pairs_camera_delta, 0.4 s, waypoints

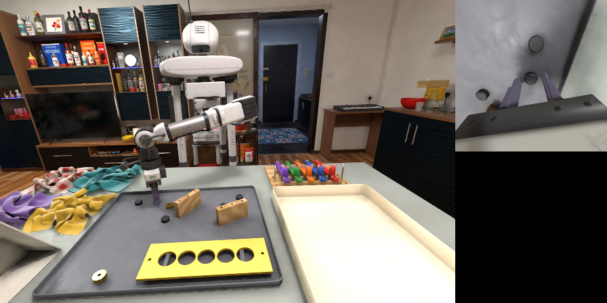R -256 166 735, 4 94 33, -38 -29 88, 43. Base. Camera 411, -4 -94 -33

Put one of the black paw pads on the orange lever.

position x=+0 y=+8 z=+2 rotation rx=-0.1 ry=+0.0 rz=+0.1 grip=-40
